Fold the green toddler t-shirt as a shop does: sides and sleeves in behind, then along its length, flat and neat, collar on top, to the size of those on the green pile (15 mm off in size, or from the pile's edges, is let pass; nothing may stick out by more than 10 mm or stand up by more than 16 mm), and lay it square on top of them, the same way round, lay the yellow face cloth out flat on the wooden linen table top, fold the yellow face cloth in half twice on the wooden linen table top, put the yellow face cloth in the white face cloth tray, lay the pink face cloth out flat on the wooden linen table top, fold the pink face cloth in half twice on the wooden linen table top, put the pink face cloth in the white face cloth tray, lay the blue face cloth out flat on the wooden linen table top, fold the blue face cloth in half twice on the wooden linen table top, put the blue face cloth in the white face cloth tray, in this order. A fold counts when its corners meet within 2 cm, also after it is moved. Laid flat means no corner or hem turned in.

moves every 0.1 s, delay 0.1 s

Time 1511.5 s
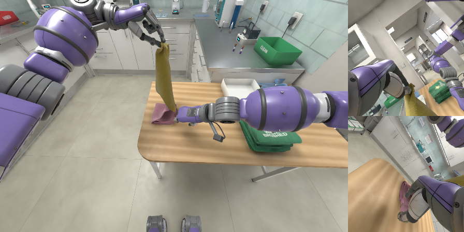C551 R505607327495593537402488517028t515517624i515577626m506543574r490540566e596537282 L483535357569572494428570507000t518459623i516443625m506455563r489457556e417540298 E500552

R487505508504485497500t500499500 L500499502
R488506508504486497500e474475521
R488507508504485497500 L499499501
R489507509504486498500 L499500501
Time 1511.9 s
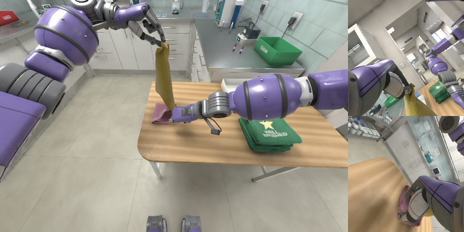C551 R499610330491591540400492495029t515516624i515577626m506543574r490540566e588529290 L483535358569572494428570507000t518459623i516443625m506455563r489457556e418539298 E500552

R490507509504487498500 L499500501
R491508509504488498500 L500500501
R492508509504489497500
R493508509503490498500e471491509 L499499501
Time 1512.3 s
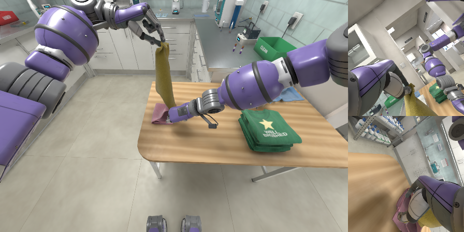C551 R495613334485589544403496476029t515516624i515577626m506543574r490540566e572517298 L482535358569572494429570507000t518459623i516443625m506455563r489457556e418539298 E500552

R494509508502492498500e481500506 L499499501
R496513508501495499500e487509505
R497516509e488513505 L501500501
R498511507e493510503
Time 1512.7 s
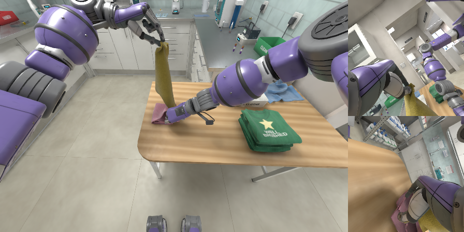C551 R493617338483588544406498467029t515516624i515577626m506543574r490540566e563516301 L482534359569572494428570507000t518459623i516443625m506455563r489457556e419539299 E500552

Re498505501
hold
hold
hold
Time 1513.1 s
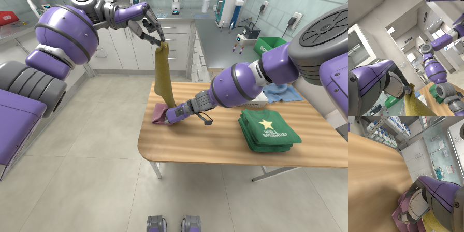C551 R493619339483588544406498467029t515516624i515577626m506543574r490540566e561519302 L482535359569572494428570507000t518459623i516443625m506455563r489457556e419539299 E500552

hold
hold
hold
hold
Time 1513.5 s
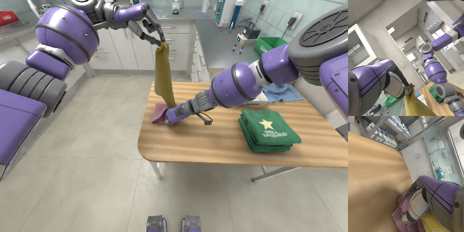C551 R493619339483588544406498467029t515516624i515577626m506543574r490540566e561519302 L482535359569572494428570507000t518459623i516443625m506455563r489457556e419539299 E500552

hold
hold
hold
hold
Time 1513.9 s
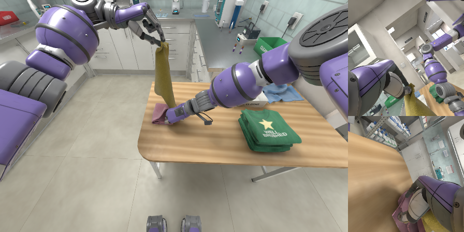C551 R493619339483588544406498467029t515516624i515577626m506543574r490540566e561519302 L482535359569572494428570507000t518459623i516443625m506455563r489457556e419539299 E500552

hold
hold
hold
hold
hold
